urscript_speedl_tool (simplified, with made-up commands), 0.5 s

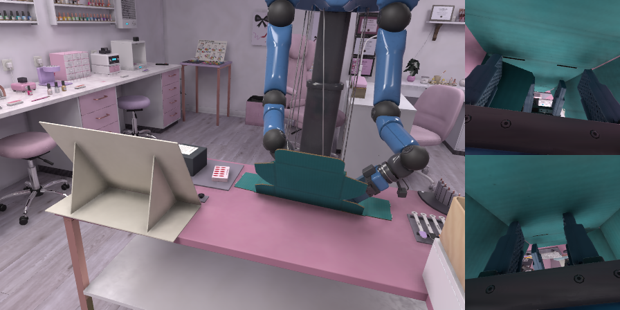R 294 525 947, 64 73 -23, 34 0 94, 49. L 405 517 931, -67 71 22, -34 -3 -94, 94. Base. Camera 546, 1 39 92, 100 -4 0

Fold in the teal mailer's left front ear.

right: speedl(in_tool([0.000, 0.000, 0.000, 0.00, 0.00, 0.00]), a=5)
right: rq_move(120)
left: speedl(in_tool([-0.039, -0.015, 0.033, 0.07, 0.00, 0.01]), a=5)
left: rq_move(0)
set_base([0.000, 0.000, 0.000])
